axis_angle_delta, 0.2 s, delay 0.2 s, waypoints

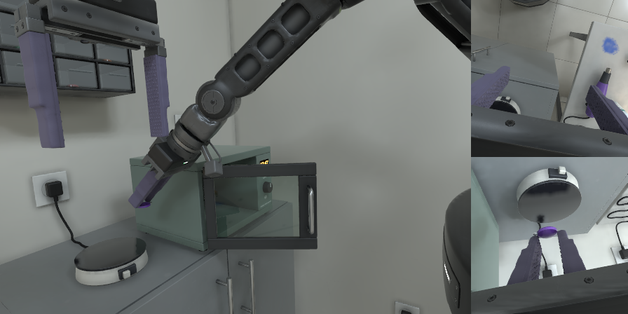R 679 110 163, 69 18 -70, -26 97 0, 26. L 480 272 307, 0 0 -100, 0 100 0, 110. Camera 201 437 313, 58 -80 -14, -81 -58 -5

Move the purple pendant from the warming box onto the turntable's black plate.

right position: 7.1 2.3 -6.8; rotation: 0.24 -0.97 0.07 0.7; gripper: 0.0
left position: -0.1 -0.1 0.0
